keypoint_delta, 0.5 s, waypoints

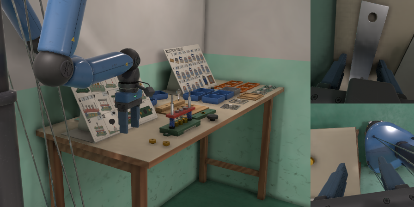R -86 385 1205, 0 100 0, -46 0 -89, 62. L -311 487 1702, 0 100 0, 83 0 -56, 62. Base. Camera 502, 0 25 97, 100 0 0

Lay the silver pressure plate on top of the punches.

R500500500 L500501499472501520527501483 B500500500
